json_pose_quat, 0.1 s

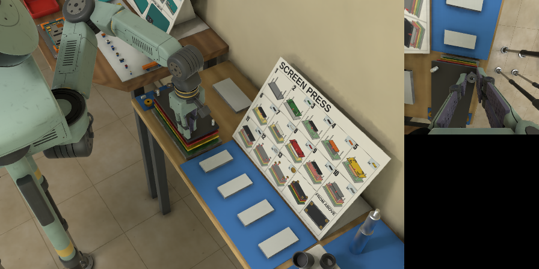R 545 -51 117, 0 0 -100, -99 -17 0, 19. Camera 154 -799 1099, 32 55 -77, 86 -51 -1
{"arm": {"position": [0.545, -0.051, 0.117], "rotation": [0.001, -0.766, 0.643, 0.000], "gripper": 0.019}}

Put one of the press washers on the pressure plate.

{"arm": {"position": [0.545, -0.051, 0.112], "rotation": [0.002, -0.765, 0.643, 0.000], "gripper": 0.015}}
